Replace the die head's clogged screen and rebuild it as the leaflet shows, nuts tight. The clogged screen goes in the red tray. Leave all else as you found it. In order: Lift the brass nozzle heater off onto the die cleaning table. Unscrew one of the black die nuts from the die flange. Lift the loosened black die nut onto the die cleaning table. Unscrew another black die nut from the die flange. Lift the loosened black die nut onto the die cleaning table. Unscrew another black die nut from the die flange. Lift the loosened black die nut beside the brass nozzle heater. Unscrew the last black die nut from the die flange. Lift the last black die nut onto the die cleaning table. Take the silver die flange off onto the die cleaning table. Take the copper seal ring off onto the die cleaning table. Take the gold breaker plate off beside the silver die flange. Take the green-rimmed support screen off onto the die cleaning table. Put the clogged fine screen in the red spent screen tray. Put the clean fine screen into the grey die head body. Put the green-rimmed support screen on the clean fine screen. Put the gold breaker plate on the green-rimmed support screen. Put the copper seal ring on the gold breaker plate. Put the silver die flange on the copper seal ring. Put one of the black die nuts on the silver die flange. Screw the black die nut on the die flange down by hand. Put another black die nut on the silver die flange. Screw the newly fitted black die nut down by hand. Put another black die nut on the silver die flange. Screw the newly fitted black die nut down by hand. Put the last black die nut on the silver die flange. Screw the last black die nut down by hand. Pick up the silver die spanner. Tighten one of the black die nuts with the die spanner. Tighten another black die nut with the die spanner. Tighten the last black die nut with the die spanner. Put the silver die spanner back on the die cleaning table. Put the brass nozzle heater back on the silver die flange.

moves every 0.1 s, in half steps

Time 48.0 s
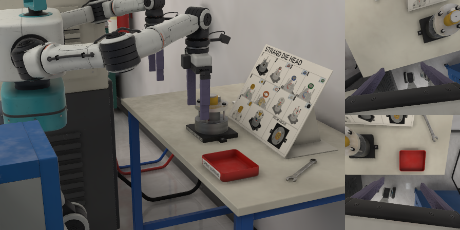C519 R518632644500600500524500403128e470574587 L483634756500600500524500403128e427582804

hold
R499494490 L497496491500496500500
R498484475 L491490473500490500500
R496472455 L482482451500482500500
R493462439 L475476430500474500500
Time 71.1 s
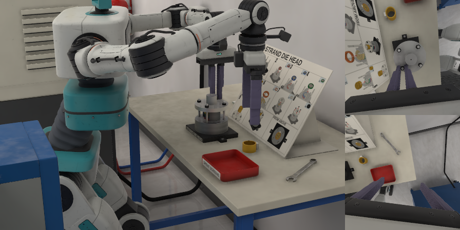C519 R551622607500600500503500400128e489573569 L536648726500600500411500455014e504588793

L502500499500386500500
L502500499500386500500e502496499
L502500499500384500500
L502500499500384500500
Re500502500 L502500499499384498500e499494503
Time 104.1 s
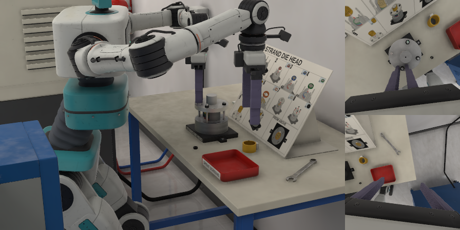C519 R551622607500600500503500400128e489573569 L521648720500600500482500402019e504587793

L500500500500614500500e500502500
L500500500500614500500
L500500500500616500500
L500500500500616500500
L502500499499616498500e502500499
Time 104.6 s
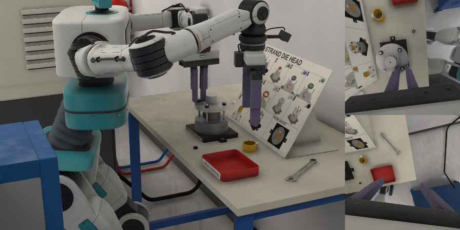C519 R551622607500600500503500400128e489573569 L521648720500600500404499471019e504588793

L502500499499616498500
L500500500500616500500
L500500500500614500500
L500500500500614500500e502498499
L498500501500616500500
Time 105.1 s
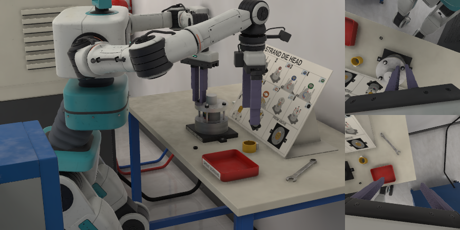C519 R551622607500600500503500400128e489573569 L521648720499600500431500573019e504588792

L500500500499616498500
L500500500499616498500
L500500500500616500500e501498497
L500500500500616500500
L500500500500614500500
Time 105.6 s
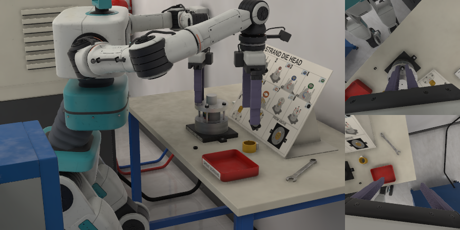C519 R551622607500600500503500400128e489573569 L521648720500600500535500594019e504589792

L500500500500614500500
L500500500500616500500
L500500500500590500500e500496500
L500500500500542500500
hold
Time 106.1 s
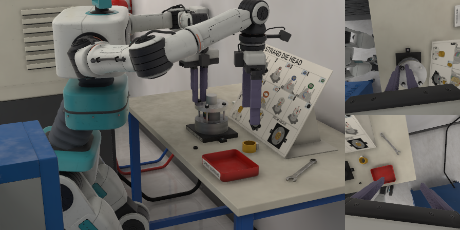C519 R551622607500600500503500400128e489573569 L521648720500600500589500546019e504589792

hold
hold
L500500500500500500481
hold
hold
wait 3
